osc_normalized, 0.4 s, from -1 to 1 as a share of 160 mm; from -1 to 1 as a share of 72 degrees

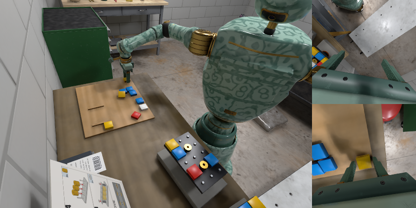R 116 -641 27, 0 1 -100, -65 -76 -1, 50. L 506 355 257, 0 0 -100, 0 100 0, 110. Base. Camera 882 -148 625, -70 -25 -67, -40 91 7

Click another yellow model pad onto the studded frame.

[-0.001, 0.005, 0.002, 0.000, 0.000, -0.007, 0.82, 0.000, 0.000, 0.000, 0.000, 0.000, 0.000, -1.00, 0.000, 0.000, 0.000]
